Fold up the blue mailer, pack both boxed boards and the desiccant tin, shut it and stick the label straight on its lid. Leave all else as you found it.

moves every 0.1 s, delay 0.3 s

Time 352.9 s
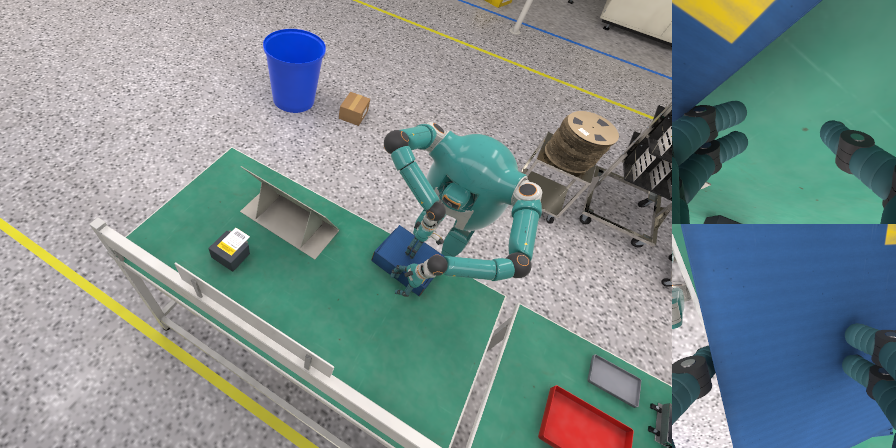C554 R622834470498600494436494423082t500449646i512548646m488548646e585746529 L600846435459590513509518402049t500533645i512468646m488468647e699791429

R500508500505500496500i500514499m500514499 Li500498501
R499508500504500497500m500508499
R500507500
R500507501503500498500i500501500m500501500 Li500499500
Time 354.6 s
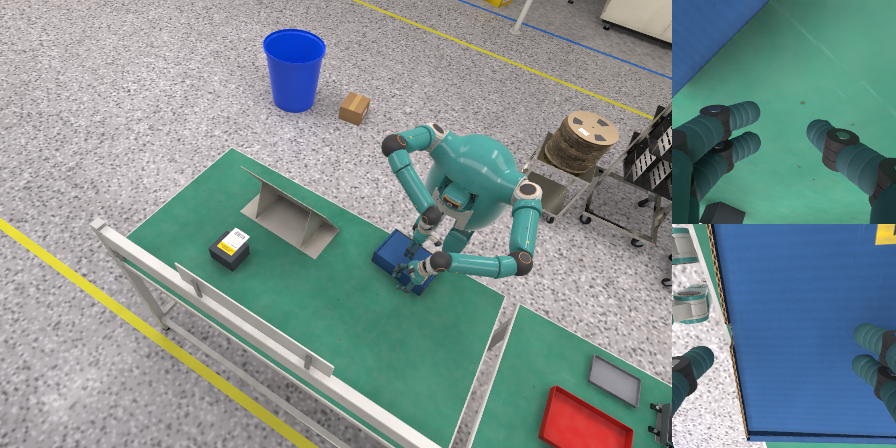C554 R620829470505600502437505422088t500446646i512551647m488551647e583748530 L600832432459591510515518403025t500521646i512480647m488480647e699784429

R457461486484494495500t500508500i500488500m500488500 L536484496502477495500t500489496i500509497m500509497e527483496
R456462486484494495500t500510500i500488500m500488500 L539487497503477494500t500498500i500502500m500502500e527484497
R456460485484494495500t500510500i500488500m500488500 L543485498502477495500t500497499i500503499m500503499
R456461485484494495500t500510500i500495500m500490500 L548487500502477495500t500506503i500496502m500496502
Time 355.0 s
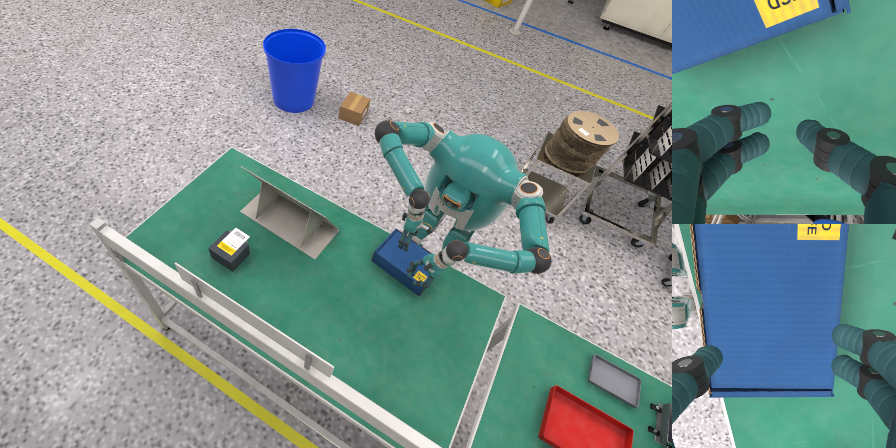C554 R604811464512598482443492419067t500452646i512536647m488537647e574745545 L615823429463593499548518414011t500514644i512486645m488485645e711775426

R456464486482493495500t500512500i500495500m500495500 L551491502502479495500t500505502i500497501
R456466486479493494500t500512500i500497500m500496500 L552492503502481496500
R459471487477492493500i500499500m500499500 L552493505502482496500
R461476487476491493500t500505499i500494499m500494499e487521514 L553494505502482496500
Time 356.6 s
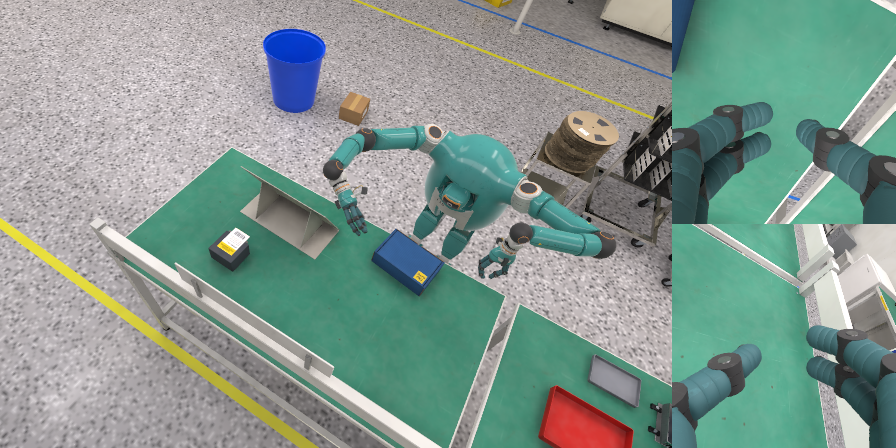C554 R553773448547541422458432440030t500476645i512523647m488523646e560770557 L680812431488598485598508480016t500517646i512484646m488484647e761761436

hold
hold
hold
hold
R500500500 B501498500
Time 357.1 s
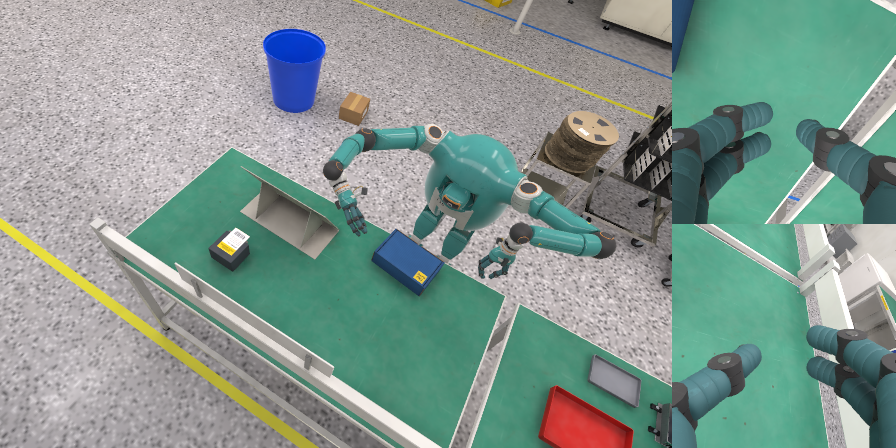C554 R553773448547541422458432440030t500476645i512523647m488523646e560770557 L679812431488598485598508480016t500517646i512484646m488484647e761761436

B502495500
B503492500
B504489500
B505486500
B506484501
B507482501
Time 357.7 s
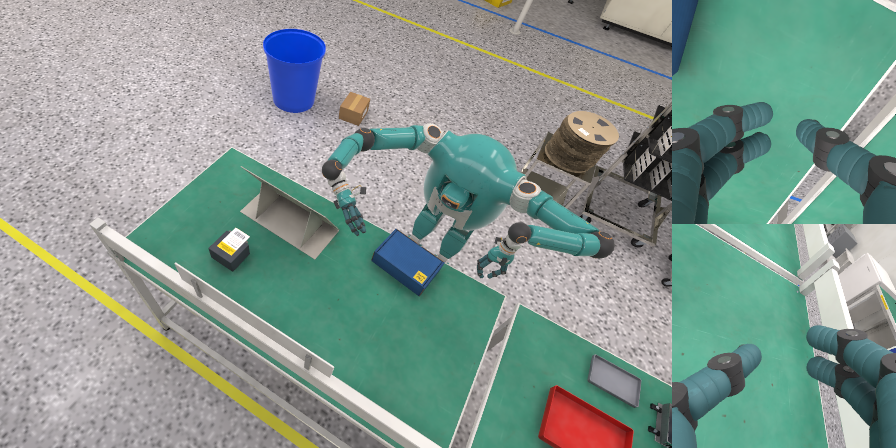C554 R551773449547541422458432439030t500476645i512523647m488523646e556770558 L677812431488598485598508480016t500517646i512484646m488484647e758761437

B508480500
B508478500
B509476501
B510473501
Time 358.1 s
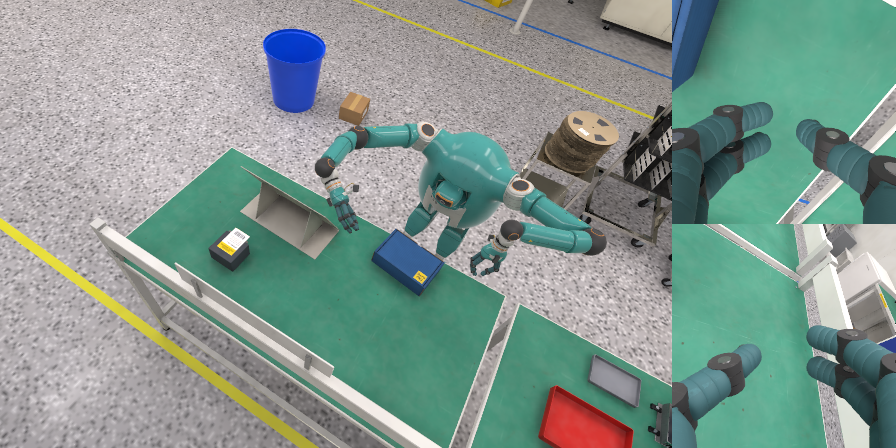C554 R544773451547541422458432439030t500476645i512523647m488523646e549770560 L670812434488598485598508480016t500517646i512484646m488484647e750761440

B511471501
B512470501
B512468500
B512467500
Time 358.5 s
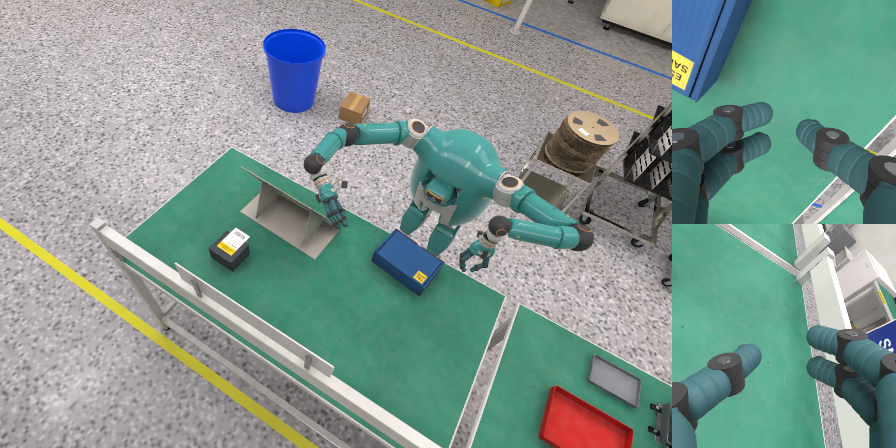C554 R533773455547541422458432439030t500476645i512523647m488523646e537770564 L659812438488598485598508480016t500517646i512484646m488484647e738761444

B513465501
B514464501
B514463501
B514462501
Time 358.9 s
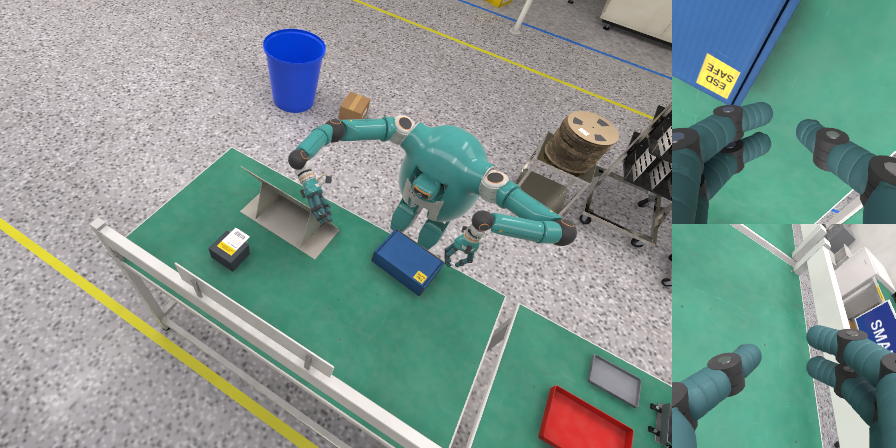C554 R518773460548541422458432439030t500476645i512523647m488523646e522770569 L645812443489598485598508480016t500517646i512484646m488484647e724761449

B515461501
B515461501
B515461501
B515461501
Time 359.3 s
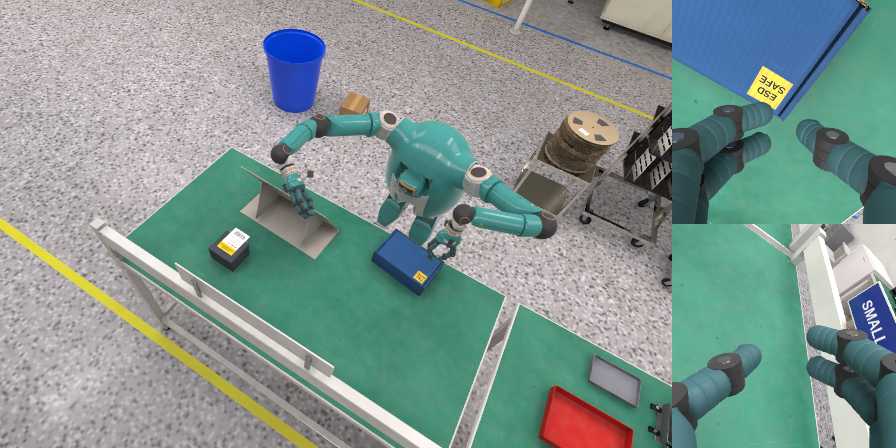C554 R502773465548541422459432439030t500476645i512523647m488523646e505770575 L628812449489598485598508480016t500517646i512484646m488484647e707761456

B515460501
B515460501
B515461501
B514462500
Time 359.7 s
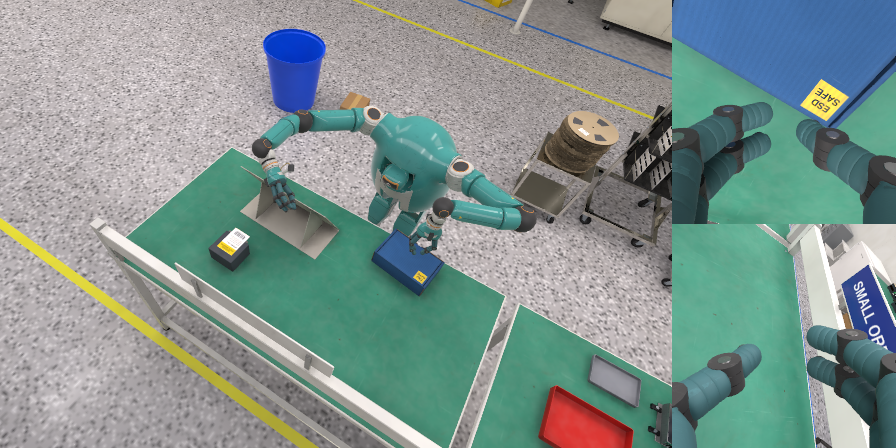C554 R485773471548541422459432439030t500476645i512523647m488523646e488770580 L611812455489598485598508481016t500517646i512484646m488484647e690761462

L501500500500499500500 B514463500
B514464501
L500500500 B514465501
B513466501
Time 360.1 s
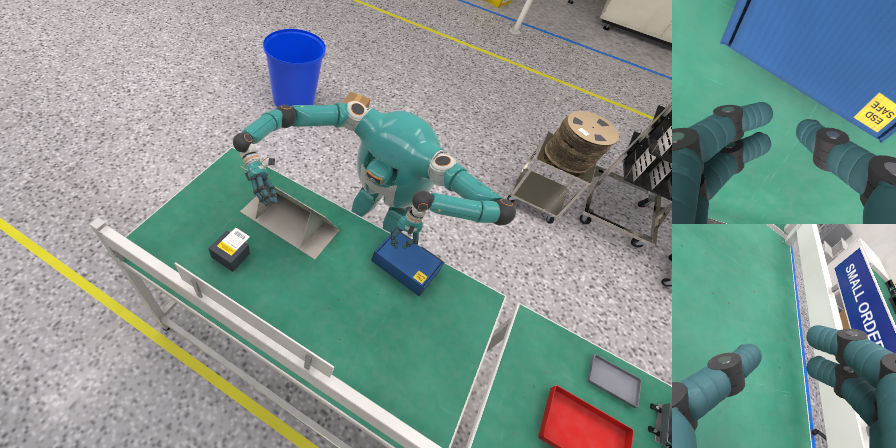C554 R467774476548541422459432439030t500476645i512523647m488523646e470770586 L594812461489598485598508481016t500517646i512484646m488484647e673761468

B512467501
B511469501
B511471501
B511472500
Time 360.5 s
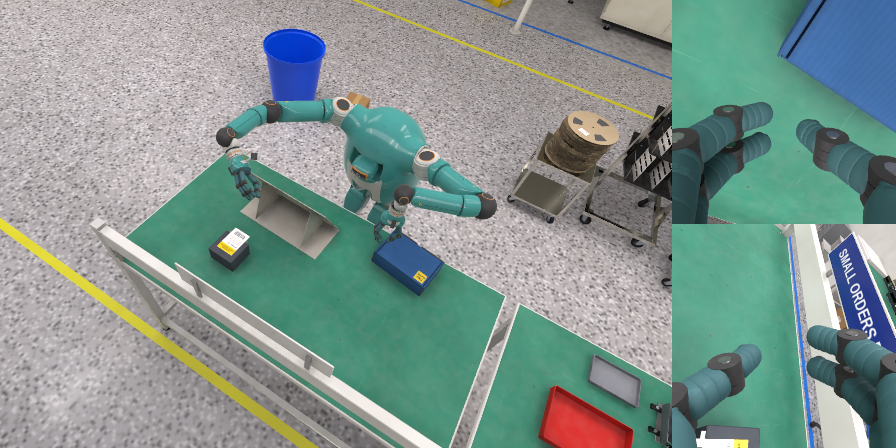C554 R452774481549541423459432439030t500476645i512523647m488523646e455770591 L578812466489598485598508482016t500517646i512484646m488484647e658761473

B510474500
B509477501
B508479501
B507481500
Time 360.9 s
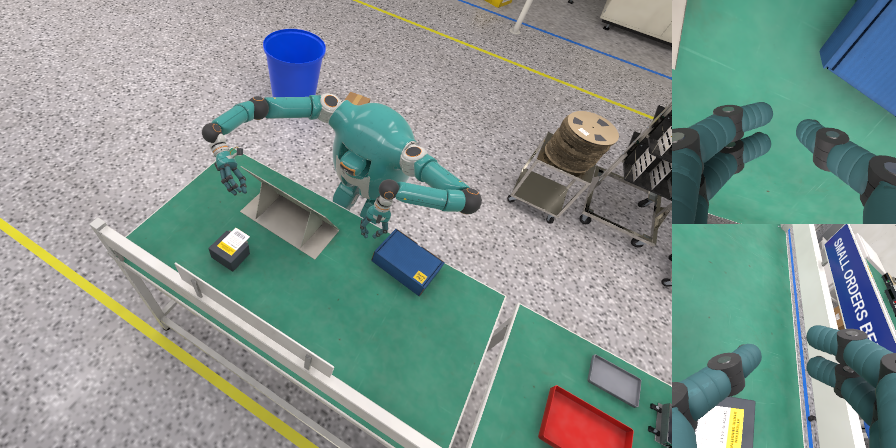C554 R439773485549541423459432439030t500476645i512523647m488523646e443770595 L566812470489598485598508482016t500517646i512484646m488484647e646761477

B506484500
B505486500
B504488501
B504491501
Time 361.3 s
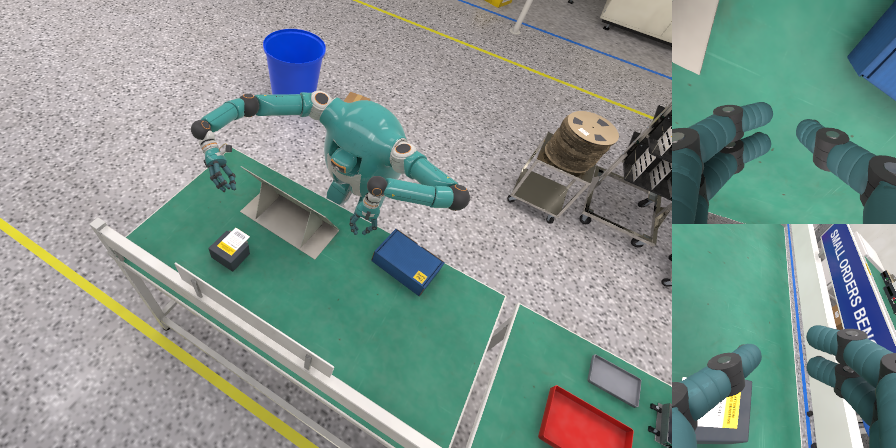C554 R430773488549541423459432439030t500476645i512523647m488523646e434770597 L557812473489598484598508482016t500517646i512484646m488484647e637761480

B503494500
B501496500
hold
hold
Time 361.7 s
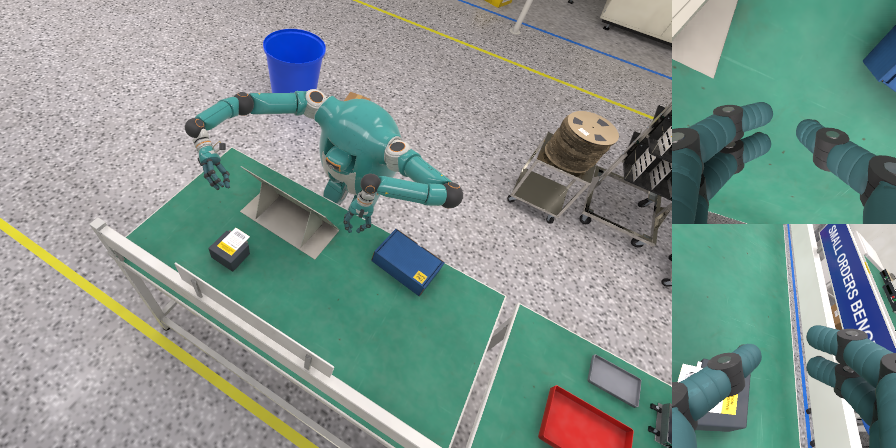C554 R426773490549541423459432439030t500476645i512523647m488523646e430770598 L552812475489598484598508483016t500517646i512484646m488484647e633761482

hold
hold
hold
L500500500
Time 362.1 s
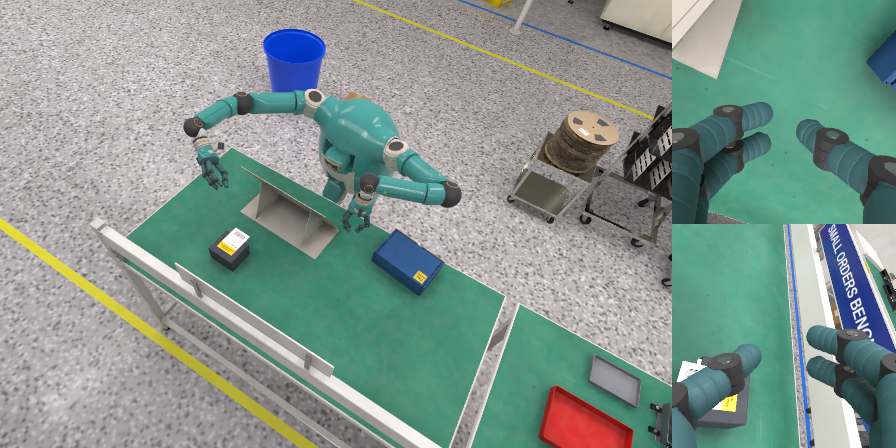C554 R425773490549541423459432439030t500476645i512523647m488523646e429770599 L552812475489598484598508483016t500517646i512484646m488484647e633761482

hold
hold
R500525502496500502500t500501500i500498500m500499500
R500550505492500504500t500502500e488538523
R499561508491500505500t500506498i500495498m500496499
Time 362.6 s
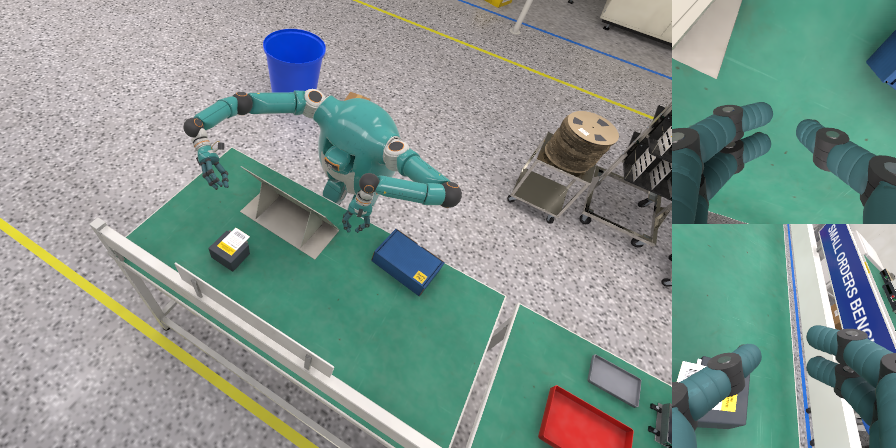C554 R425773490549541423459432439030t500476645i512523647m488523646e429770599 L552812475489598484598508483016t500517646i512484646m488484647e633761482

R499558508491500506500t500502500i500498500m500499500
R501556507491500506500t500505499i500496499m500496499
R502557508492500505500t500498501i500502501m500500501
R503551509493500504500e502532516
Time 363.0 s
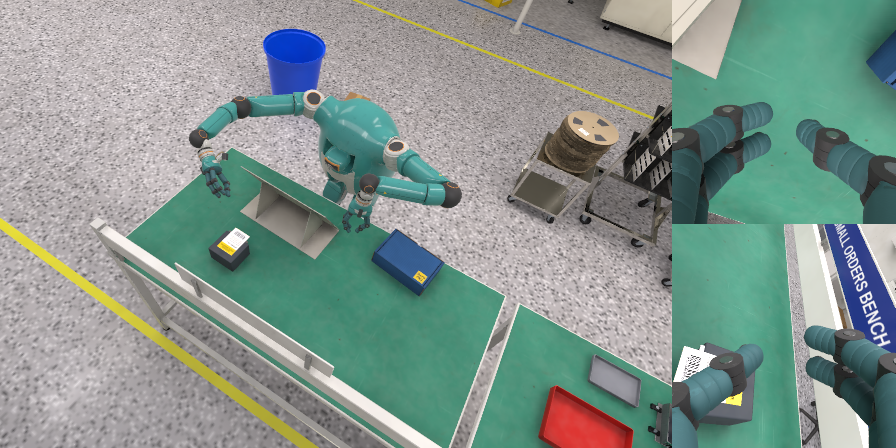C554 R425794492546536419464424446023t500479645i512520646m488521646e425787609 L552812475489598485598508483016t500517646i512484646m488484647e633761482

R504544510495500503500
R506541510496500502500i500501500
R506539510496500502500e507533512
R503523506e505523508
